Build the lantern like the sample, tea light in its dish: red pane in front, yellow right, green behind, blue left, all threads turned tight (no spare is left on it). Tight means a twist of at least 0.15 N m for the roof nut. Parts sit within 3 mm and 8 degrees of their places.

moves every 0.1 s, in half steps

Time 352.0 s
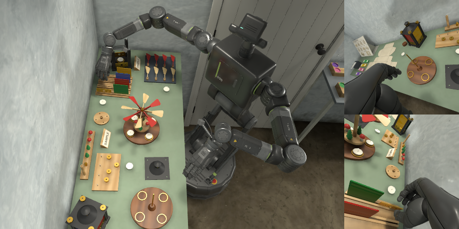C555 R442844550501600500472500404019t515530624i521564625m504563625r488564622l473566609e512774604 L560807394500600500574500567096t515512623i521394624m504394625r487393622l472396602e654770388

R497518481501462502500
R498540479501474502500
R496560475500486500500
R497562481
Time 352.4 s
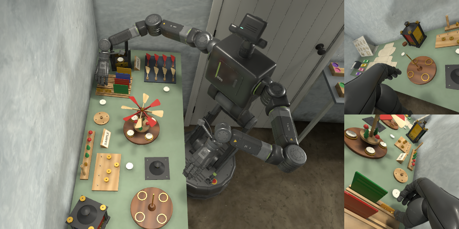C555 R441851546500600500494500400019t515530624i521564625m504563625r488564622l473566609e508782596 L560807394500600500574500567096t515512623i521394624m504394625r487393622l472396602e654770388

R499548489
R501524497e495506489
R504506498
R503496501
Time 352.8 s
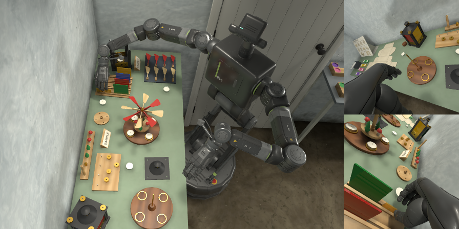C555 R441859544501600500495500400019t515530624i521564625m504563625r488564622l473566609e507785593 L560807394500600500574500567096t515512623i521394624m504394625r487393622l472396602e654770388

hold
hold
hold
R502508499
R502520499501500502500
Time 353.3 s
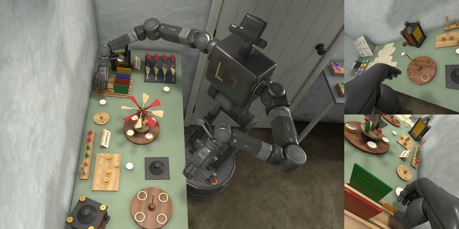C555 R441859544500600500495500400019t515530624i521564625m504563625r488564622l473566609e506785593 L560807394500600500574500567096t515512623i521394624m504394625r487393622l472396602e654770388

R502524499
R503522501t500503500i500497500m500498500r500496500l500498500
R504520498t500505500i500495500m500496500r500494500l500496500
R504518498m500496500r500494500
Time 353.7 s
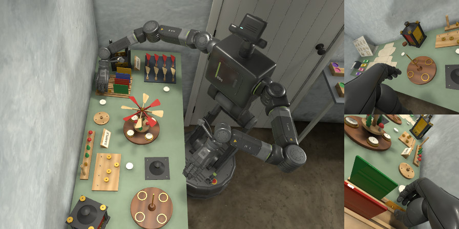C555 R441865544500600500495500400014t515532624i521561625m504562625r488561622l473564609e506788591 L560807394500600500574500567096t515512623i521394624m504394625r487393622l472396602e654770388

R503510501t500504500i500495500m500496500r500494499l500496500
R503502501t500504500i500495500m500495500r500494499l500496500
Rt500504500i500495500r500494500l500496500
Rt500504500i500494500m500495500r500495500l500496500
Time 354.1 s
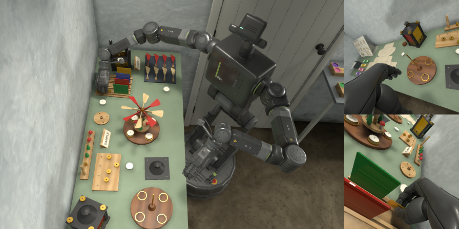C555 R441867544500600500495500400004t515537624i521555626m504556625r488554622l473559609e506789590 L560807394500600500574500567096t515512623i521394624m504394625r487393622l472396602e654770388

Rt500504500i500495500m500495500l500496500
Rt500501500i500497500m500498500r500499499l500496500
Rt501506498i500497498m501500499r500499499l500494500
Rt501512495i500495497r500498499
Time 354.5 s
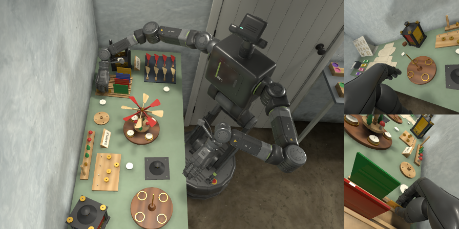C555 R441867544500600500495500400001t515537625i521552626m504553625r488552622l472554609e506789590 L560807394500600500574500567096t515512623i521394624m504394625r487393622l472396602e654770388

Rt502516494i500494497m501498498r500499499
Rt501514495r500498499
R502494499i499492497m500497499
R502486499
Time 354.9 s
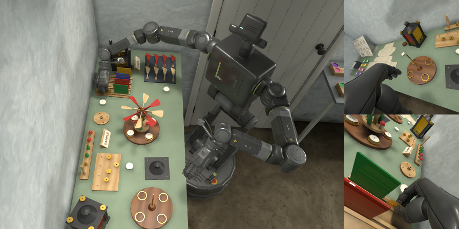C555 R441867544500600500495500400000t515540624i521553625m505554624r487553622l472551609e506789590 L560807394500600500574500567096t515512623i521394624m504394625r487393622l472396602e654770388

R502474499
R503460501r501497499
R503450501
R504430503
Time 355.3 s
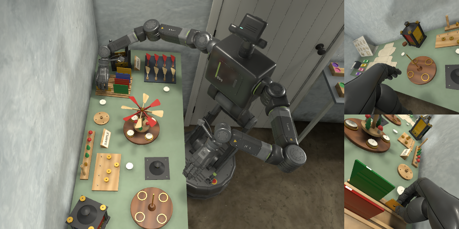C555 R441861544500600500495500400000t515540624i521553626m504553625r488552621l472551609e507786593 L560807394500600500574500567096t515512623i521394624m504394625r487393622l472396602e654770388

R504412504
R509400513500504500500
R513396521500510500500
R516408532500522500500
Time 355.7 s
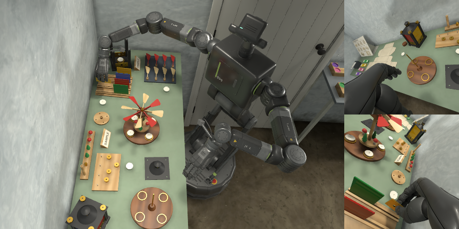C555 R442842547500600501492501400000t515540624i521553626m504553625r488552621l472551609e510777600 L560807394500600500574500567096t515512623i521394624m504394625r487393622l472396602e654770388

R520424539498534501500
R524446548499540498500
R528458555499540498500
R530464565500540500500
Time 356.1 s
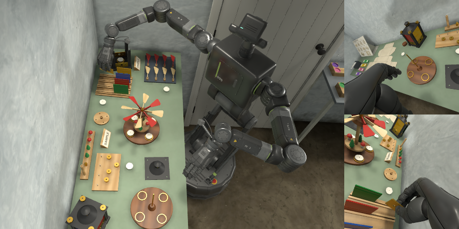C555 R446830556500600500467500406000t515540624i521553626m504553625r488552621l472551609e519765612 L560807394500600500574500567096t515512623i521394624m504394625r487393622l472396602e654770388

R530464570500540500500e564440548
R529466564500540500500e560448539
R525472550500540500500e553456530
R521474547500540500500
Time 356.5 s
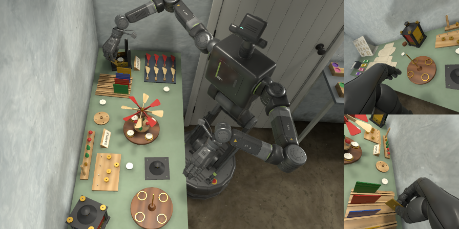C555 R451824569500600500442500419000t515540624i521553626m504553625r488552621l472551609e531754620 L560806394500600500574500567096t515512623i521394624m504394625r487393622l472396602e654770388

R521474546500540500500
R520474544500536500500
R520476539500532500500
R516482532500524500500
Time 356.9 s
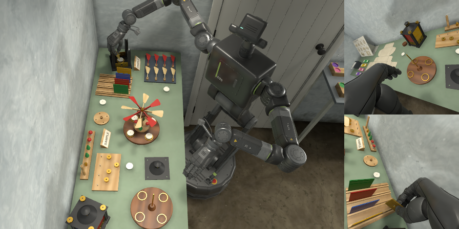C555 R455820578500600500423500436000t515540624i521553626m504553625r488552621l472551609e540745623 L560806394500600500574500567096t515512623i521394624m504394625r487393622l472396602e654770388

R511486521500516500500
R505492511
hold
R501498497502500499500
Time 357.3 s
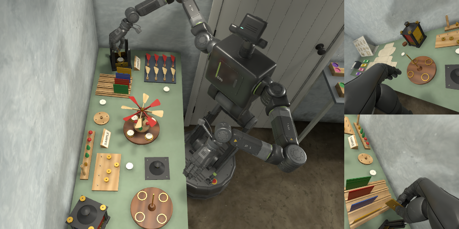C555 R457818581500600499418500442000t515540624i521553626m504553625r488552621l472551609e543742623 L560806394500600500574500567096t515512623i521394624m504394625r487393622l472396602e654770388

R501496497
hold
hold
R502498499
R501498502 B501501500
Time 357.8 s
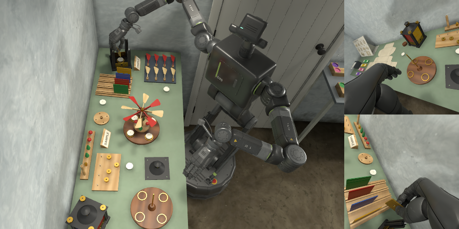C555 R457818581500600500418500442000t515540624i521553626m504553625r488552621l472551609e542742623 L560806394500600500574500567096t515512623i521394624m504394625r487393622l472396602e654770388

R500498504 B502502500
R501496506 B503503500
R500496509 B504504500
R502496513 B505505500
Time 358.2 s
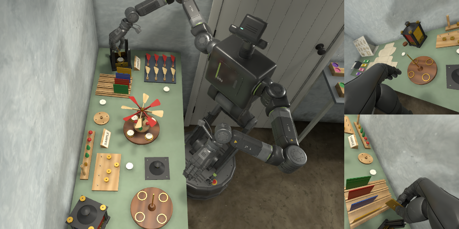C555 R457818582500600500418500442000t515540624i521553626m504553625r488552621l472551609e543742622 L560806393500600500574500567096t515512623i521394624m504394625r487393622l472396602e654770387

R501498515 B506506500
R502498517 B507507500
R501498520 B507508500
R500498522 B508509499
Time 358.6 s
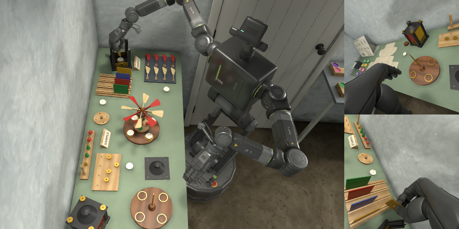C555 R457818581500600500418500442000t515540624i521553626m504553625r488552621l472551609e544743619 L560806389500600500574500568096t515512623i521394624m504394625r487393622l472396602e654770383

R501498524 B509510499
R502496526 B510510500
R501498529 B510511500
R501496529 B510511500
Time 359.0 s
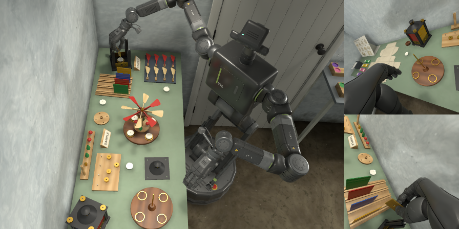C555 R457818582500600500418500442000t515540624i521553626m504553625r488552621l472551609e546745614 L560806383500600500574500567096t515512623i521394624m504394625r487393622l472396602e654770377

R501498533 B511512500
R502496530 B511512500
R501498533 B512512499
R501496533 B512512499
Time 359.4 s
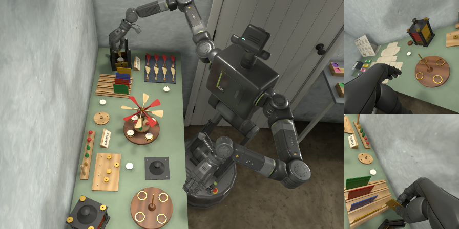C555 R457818582500600500418500442000t515540624i521553626m504553625r488552621l472551609e548747609 L560806376500600500574500567096t515512623i521394624m504394625r487393622l472396602e654770370

R501498533 B512513500
R500498531 B511513500
R501496533 B511513500
R503496532 B511512500
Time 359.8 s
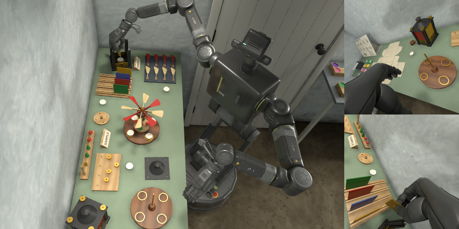C555 R457818582500600500418500443000t515540624i521553626m504553625r488552621l472551609e549749602 L560806369500600500574500567096t515512623i521394624m504394625r487393622l472396602e654770362

R503498532 B511511500
R500498531 B511511499
R499498530 B511511499
R500496527 B510511500
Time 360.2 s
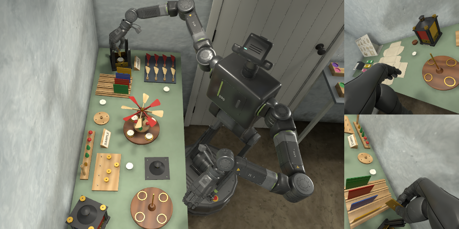C555 R457818582500600500418500443000t515540624i521553626m504553625r488552621l472551609e549751596 L559806362500600500574500567096t515512623i521394624m504394625r487393622l472396602e653770356

R503496523 B509510500
R503496523 B508509500
R502496521 B508508500
R501498520 B507507500
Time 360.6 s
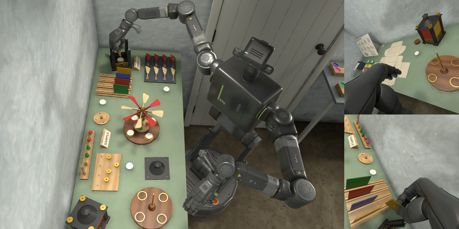C555 R457818582500600500418500443000t515540624i521553626m504553625r488552621l472551609e549752591 L559806357500600500574500567096t515512623i521394624m504394625r487393622l472396602e653770350

R499498516 B506507500
R500498513 B505506500
R503496510 B505505500
R502496508t501512496i500491496m500497498r500499500 B504503500
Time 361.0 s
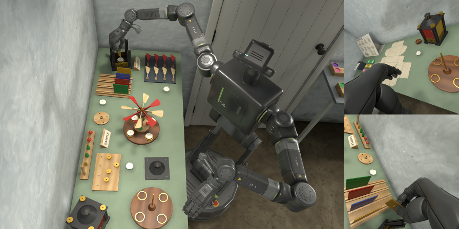C555 R457818581500600500418500443000t515540624i521553626m504553625r488552621l472551609e549753588 L559806353500600500574500567096t515512623i521394624m504394625r487393622l472396602e653770347

R500498504 B502502500
R499500503 B501501500
hold
hold
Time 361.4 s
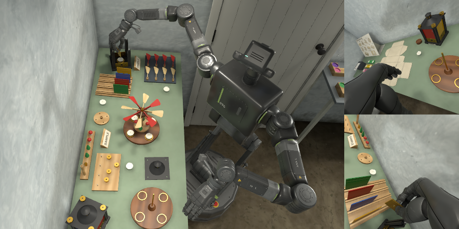C555 R456819582500600500418500443000t515539624i522553625m504553624r487552622l472551609e549753587 L559806352500600500574500567096t515512623i521394624m504394625r487393622l472396602e653770346

hold
R509494513501504502500
R517494534501510502500m500497499r500497499
R525492559500516504500
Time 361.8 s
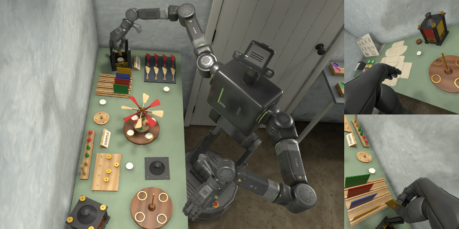C555 R458818585500600500416500445000t515539624i522553625m504553624r487552622l472551609e551753588 L559806352500600500574500567096t515512623i521394624m504394625r487393622l472396602e653770346

R530490574498522505500
R538488589501522506500
R540492594500522504500
R536508581502518504500
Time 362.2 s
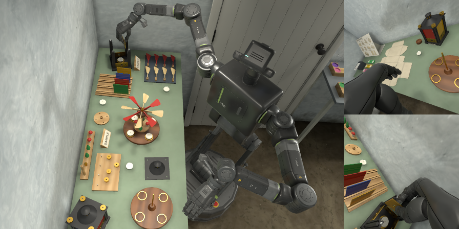C555 R465817602496600500409496458000t515539624i522553625m504553624r487551622l472551609e559754590 L559806352500600500574500567096t515512623i521394624m504394625r487393622l472396602e653770346

R526526561502516504500
R515536535501510502500e508518503
R507534514e496516502
R500520500
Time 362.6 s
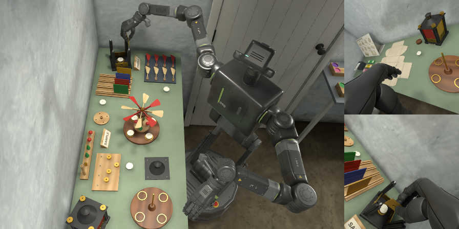C555 R469823611494600500406495465000t515539624i522553625m504553624r487551622l472551609e561758591 L559806352500600500574500567096t515512623i521394624m504394625r487393622l472396602e653770346

R498506496
hold
hold
hold
R501496497
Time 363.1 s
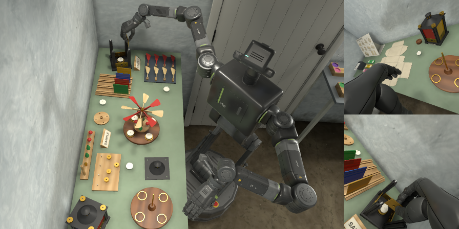C555 R468825611495600500406495465000t515539624i522553625m504553624r487551622l472551609e560759591 L559806352500600500574500567096t515512623i521394624m504394625r487393622l472396602e653770346

hold
Rm500498499r501497499
hold
hold
R497502495504504500500
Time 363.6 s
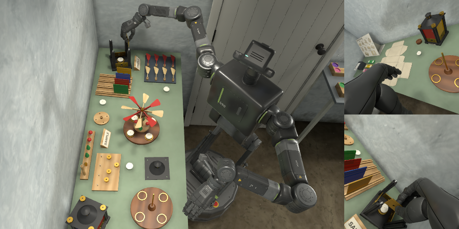C555 R468825611495600501406495465000t516539624i522553625m504553624r488551622l472551609e560758591 L559806352500600500574500567096t515512623i521394624m504394625r487393622l472396602e653770346

R496506493508506498500
R499510494
R500512496504502498500
R501514497
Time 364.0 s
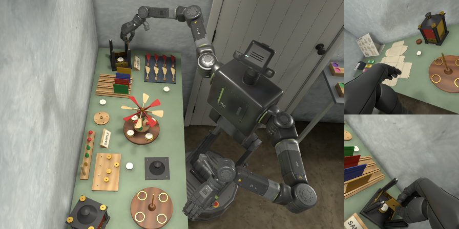C555 R468827611496600504405497468000t516539624i522553625m504553624r488551622l472551609e560757591 L559806352500600500574500567096t515512623i521394624m504394625r487393622l472396602e653770346

R498514496
hold
hold
hold
R504496498502500499500
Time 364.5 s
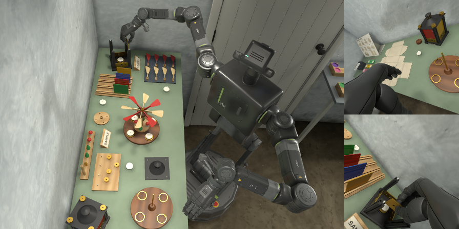C555 R468829611496600504405497468000t516539624i522553625m504553624r488551622l472551609e560758591 L559806352500600500574500567096t515512623i521394624m504394625r487393622l472396602e653770346

R502498499502498499500
hold
hold
R501496497
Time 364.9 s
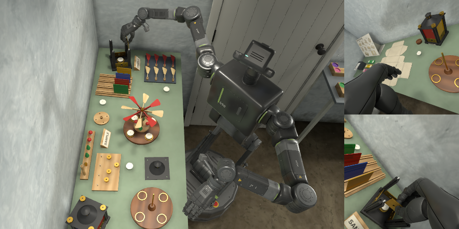C555 R468829611496600505406498467000t516539624i522553625m504553624r488551622l472551609e560758591 L559806352500600500574500567096t515512623i521394624m504394625r487393622l472396602e653770346

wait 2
R501498497
R501502497
R499504498
R498504496
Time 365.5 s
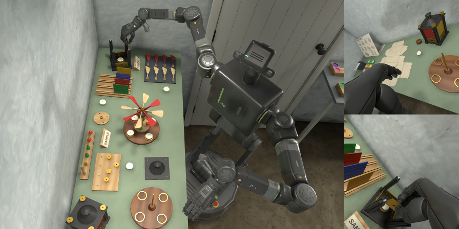C555 R468830611496600505406498467000t516539624i522553625m504553624r488551622l472551609e560759591 L559806352500600500574500567096t515512623i521394624m504394625r487393622l472396602e653770346

R500502496
R500502496
R501504497
R499504498t499512496i498491497
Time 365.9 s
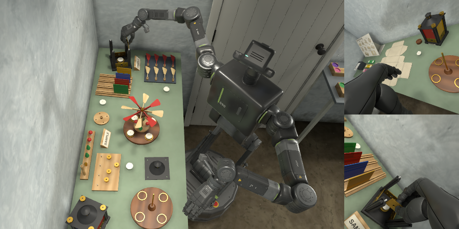C555 R468831611496600505406498467000t516539624i522553625m504553624r488551622l472551609e559759591 L559806352500600500574500567096t515512623i521394624m504394625r487393622l472396602e653770346

R499502498
R500500496
hold
hold
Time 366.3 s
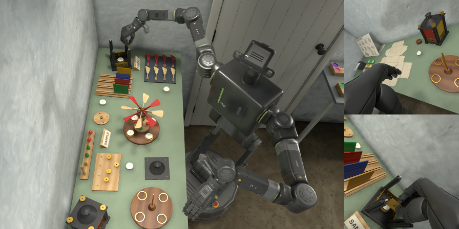C555 R468832611496600505406498467000t515539624i520553626m504553624r488551622l472551609e559760591 L559806352500600500574500567096t515512623i521394624m504394625r487393622l472396602e653770346

hold
R499508498496504497500
R499518498496508496500
R499526498493512495500
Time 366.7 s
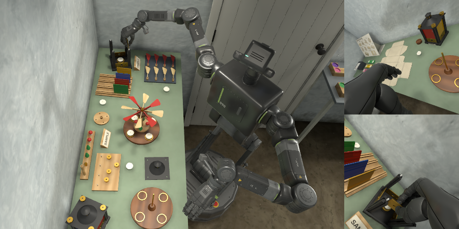C555 R468835611498600503405499470000t515539624i520553626m504553624r488551622l472551609e558761591 L559806352500600500574500567096t515512623i521394624m504394625r487393622l472396602e653770346

R501530497493512495500
R501540497496510497500e492532502
R501552497499504498500e493540499
R501560497e490544498
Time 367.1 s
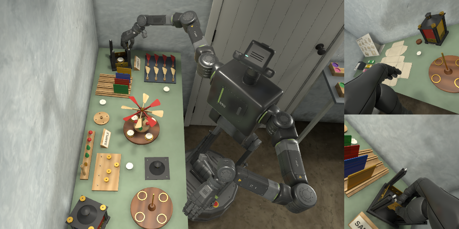C555 R468844611500600500403500475000t514539624i520552625m504553624r488552622l472551609e557766590 L559806352500600500574500567096t515512623i521394624m504394625r487393622l472396602e653770346

R501564497t501513495i500493497r501495498
R501564497
R501564497e487554493
R501556497e489550492
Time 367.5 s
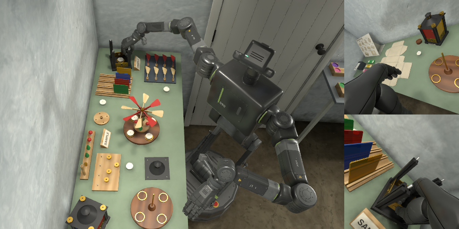C555 R468858611501600500403500475000t515539624i521552625m504553624r488552622l472551609e554776589 L559806352500600500574500567096t515512623i521394624m504394625r487393622l472396602e653770346

R501546497e496548491
R501530497
R501518497500502500500t501510497i500494498m500498499r500497498
R501510497t500503499i500498499m500499500r500499500
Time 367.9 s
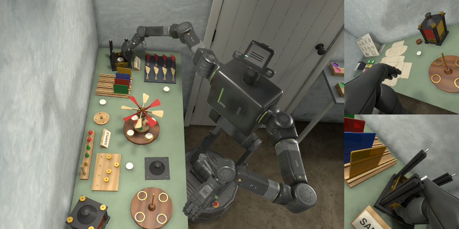C555 R468864611501600500403500475000t515539624i521552625m504553624r488552622l472551609e553783588 L559806352500600500574500567096t515512623i521394624m504394625r487393622l472396602e653770346

R501508497t500499500i500501500m500501500r500501500
Rt500499500m500502500l500502500
Rt500498500i500502500m500502500r500502500l500503500
Rt500498500i500503500m500503500r500502500l500504500
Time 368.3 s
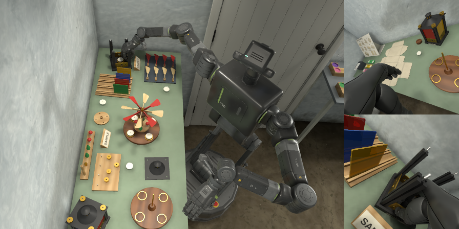C555 R468865611501600500403500475003t514536624i521554625m504555625r488554622l472553609e553784588 L559806352500600500574500567096t515512623i521394624m504394625r487393622l472396602e653770346

Rt500495500i500507500m500505500r500508500l500506500
Rt500496500m500505500r500508499l500507500
Rm500504501l500507500
R500488496l500506500
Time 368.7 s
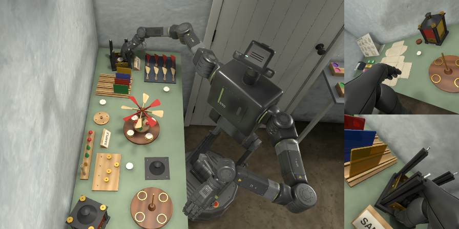C555 R468865611501600500403500475013t514532624i521561625m504560625r488562621l472561609e553784588 L559806352500600500574500567096t515512623i521394624m504394625r487393622l472396602e653770346

R500468496
R501446497m500501500
R499426498
R501416497
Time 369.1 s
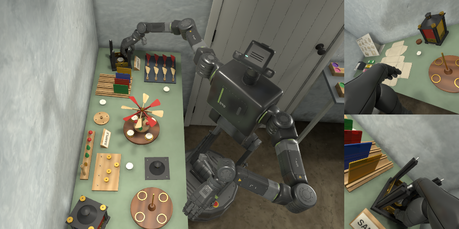C555 R468854611500600500403500475014t515532624i521561625m504561625r488562621l472563609e555778589 L559806352500600500574500567096t515512623i521394624m504394625r487393622l472396602e653770346

R501412497
R501412497t500497500i500503500m500503500r500503500l500504500
R498412496
R499418485500496500500r500502500
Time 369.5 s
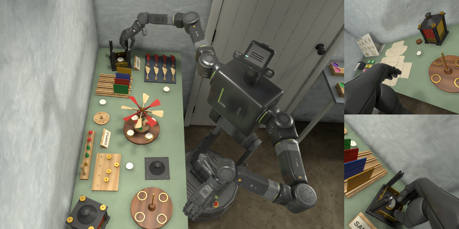C555 R468836611500600500403500475019t514530624i521563625m504564625r488565621l472567609e559768591 L559806352500600500574500567096t515512623i521394624m504394625r487393622l472396602e653770346

R499432462500490500500
R498452447500482500500
R497472441500470500500
R496490439500462500500
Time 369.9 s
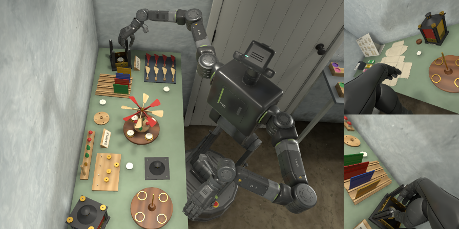C555 R468828601500600500408500460020t514529624i521564625m504564625r488565621l472567609e561763591 L559806352500600500574500567096t515512623i521394624m504394625r487393622l472396602e653770346

R496500433498460501500
R496506426498460501500
R497508423500460500500
R498508420500458500500
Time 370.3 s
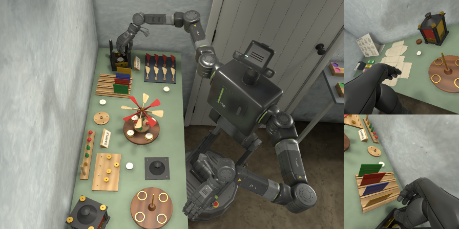C555 R468830587500600500423500436020t514529624i521564625m504564625r488565621l472567609e559766591 L559806352500600500574500567096t515512623i521394624m504394625r487393622l472396602e653770346

R498508420500458500500
R496508421500460500500e470500493
R496508419500460500500e467502492
R497508419500460500500
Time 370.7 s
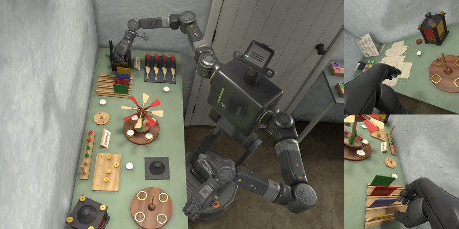C555 R467832571500600500444500417020t514529624i521564625m504564625r488565621l472567609e553767590 L559806352500600500574500567096t515512623i521394624m504394625r487393622l472396602e653770346

R498506420500460500500
R499508422500460500500
R497508423500458500500
R498512429500460500500
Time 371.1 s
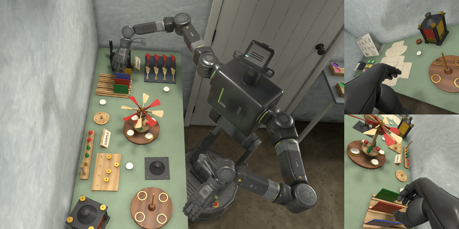C555 R467834558500600500467500406020t514529624i521564625m504564625r488565621l472567609e546768587 L559806352500600500574500567096t515512623i521394624m504394625r487393622l472396602e653770346

R497514436500460500500
R497518441500464500500
R498526447500472500500
R500534455500482500500
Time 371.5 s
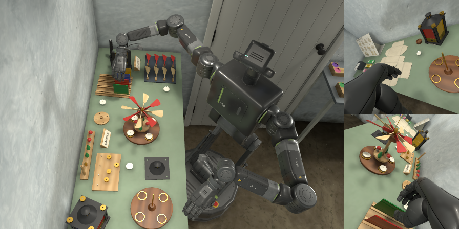C555 R466839545500600500493500400020t514529624i521564625m504564625r488565621l472567609e537769583 L559806352500600500574500567096t515512623i521394624m504394625r487393622l472396602e653770346

R501540470
R501532484
hold
R501502497
